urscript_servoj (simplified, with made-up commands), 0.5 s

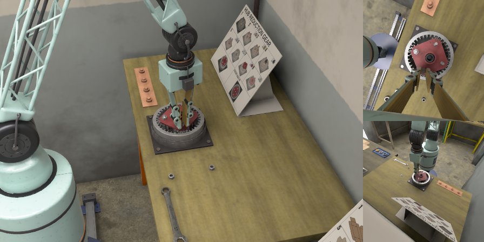R joints 77 23 131 -1 26 -92, 149 -526 900, 0 -1 -100, 27 -96 1, 17. Torso joints 29. Camera -1043 -289 1938, 74 -15 -65, -20 -98 -1
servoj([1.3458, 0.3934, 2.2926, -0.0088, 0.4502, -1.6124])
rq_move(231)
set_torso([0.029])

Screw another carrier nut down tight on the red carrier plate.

servoj([1.3424, 0.3915, 2.2968, -0.0106, 0.4526, -0.8214])
rq_move(237)
